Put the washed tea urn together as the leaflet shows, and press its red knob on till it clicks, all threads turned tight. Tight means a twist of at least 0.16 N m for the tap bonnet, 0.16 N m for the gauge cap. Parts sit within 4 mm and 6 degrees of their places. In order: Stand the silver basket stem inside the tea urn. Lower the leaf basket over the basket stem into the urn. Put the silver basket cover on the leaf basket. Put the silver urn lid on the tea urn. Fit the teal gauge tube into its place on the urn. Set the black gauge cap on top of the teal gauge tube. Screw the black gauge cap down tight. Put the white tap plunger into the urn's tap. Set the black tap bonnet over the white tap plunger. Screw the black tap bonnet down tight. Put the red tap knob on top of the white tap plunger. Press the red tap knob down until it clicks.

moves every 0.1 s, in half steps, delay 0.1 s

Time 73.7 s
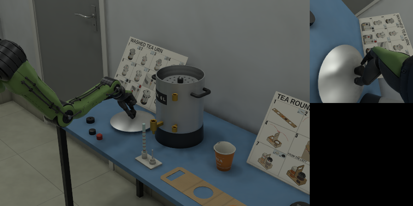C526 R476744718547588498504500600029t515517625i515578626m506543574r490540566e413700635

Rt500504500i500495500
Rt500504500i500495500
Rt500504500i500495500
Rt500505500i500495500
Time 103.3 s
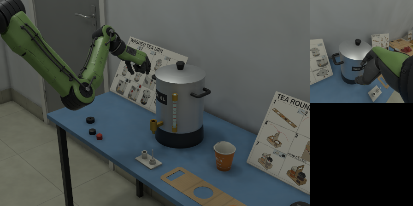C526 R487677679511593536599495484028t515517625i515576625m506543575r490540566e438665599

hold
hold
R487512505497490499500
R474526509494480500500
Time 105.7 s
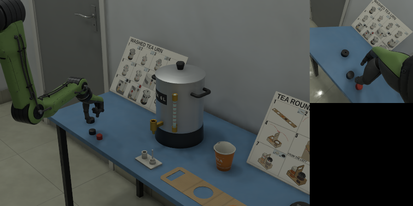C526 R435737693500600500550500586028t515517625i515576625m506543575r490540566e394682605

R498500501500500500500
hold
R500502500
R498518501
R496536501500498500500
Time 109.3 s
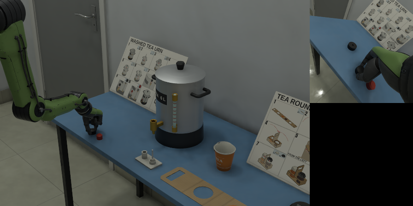C526 R433753694500600500548500588012t515528624i515567625m507543564r490541557e394681609

hold
hold
R500482500
R500462500
R509444497500502500500
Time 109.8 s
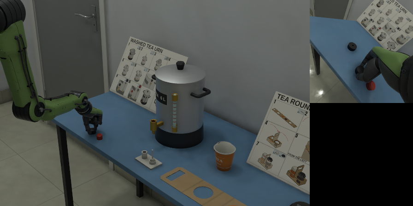C526 R433749695500600500548500588013t515528624i515567625m507544563r490542556e393681608

R520434491500508500500
R540426480500514500500
R556424472500522500500
R567426466500528500500
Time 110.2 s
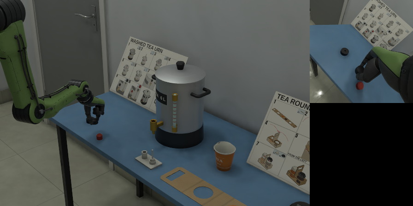C526 R439735691500600500555500583013t515528624i515567625m507544563r490542556e398681603

R572430462500530500500
R574436462500534500500
R574440462498536501500
R570444465498536501500
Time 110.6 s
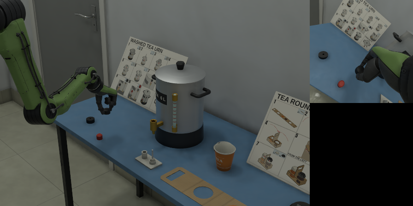C526 R455720683499600501574500567013t515528624i515567625m507544563r490542556e411678598

R567448466500536500500
R563452468500536500500
R561454468497536499500
R557456470497536499500
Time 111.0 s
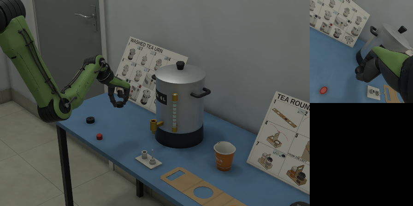C526 R470708675499600500591500542013t515528624i515567625m507544563r490542556e423674596

R553460471500536500500
R552462473500536500500
R550462474499536498500
R550462474499536498500
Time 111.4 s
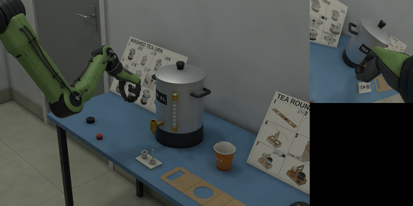C526 R480700670499600501598500518013t515528624i515567625m507544563r490542556e432669597

R550464474497536499500
R550466474497536499500
R550466474499536498500
R553464475499536498500
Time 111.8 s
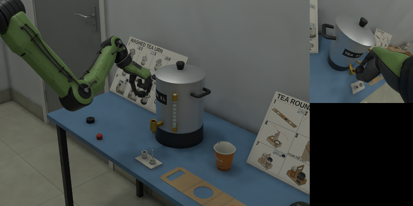C526 R493692664500600500599500487013t515528624i515567625m507544563r490542556e440663600

R557464474497536499500
R562464472497536499500
R568464470497536499500t500512497m500501499r500501499
R577468471500532500500
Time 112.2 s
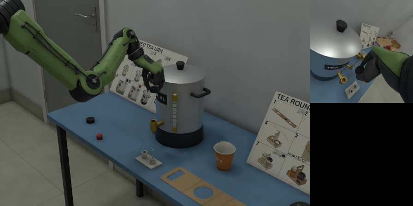C526 R504685659501600499593499464013t515528624i515567625m507544563r490542556e448656606

R579474472500526500500
R565492480502516499500
R545508489502506499500
R522510497
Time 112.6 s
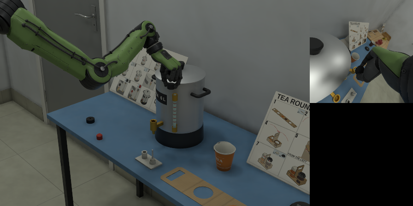C526 R520682655500600500586500449013t514528624i515567625m507545563r490543556e453650611

hold
hold
hold
R497510499501500497500
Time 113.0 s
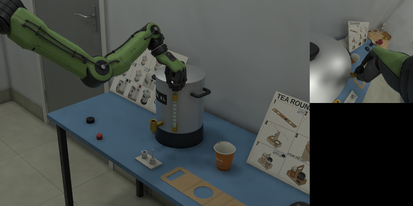C526 R521683655500600500586500449013t514528624i515567625m507545563r490543556e453650611

R496520499
R496522501502498499500
R496518501
R498514501
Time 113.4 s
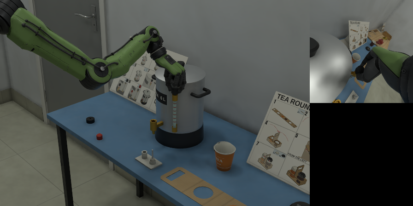C526 R521686655501600501586500449013t514528624i515567625m507545563r490543556e452651609

R500512500500498500500
hold
hold
Rt501511497m500500501
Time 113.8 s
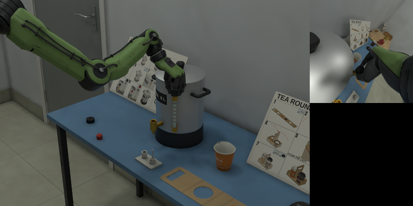C526 R521688655501600501587500450013t514529624i515568625m507545563r490543556e451652609

Rt500500499i500500499m500500502r500500502
Rt499495500i500505500r500499502
Rt495496500i504504500m500500503r500499503
R500502500t489499500i510500500
Rt485505500i515495500m500500502r500500502
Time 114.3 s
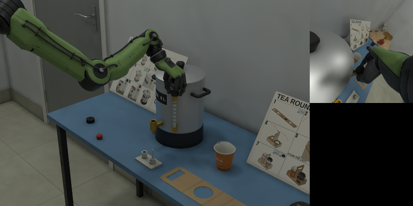C526 R521689655501600501587500450019t509525624i519571625m507545566r490542558e451652609

Rt486508500i514492500m500500502
Rt493509500i507491500
Rt503511500i499490499r500500501
Rt510513499i494488497
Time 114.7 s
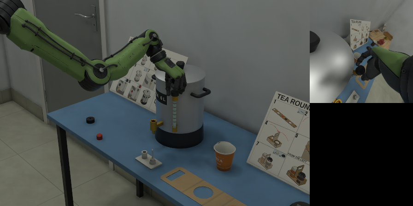C526 R521689655501600501587500450004t497534624i531561625m507545568r490542560e451652609

Rt512509500i494490497m500500501
Rt511507500i494492498r500499501
Rt511507499i494492497
Rt511507499i493492497
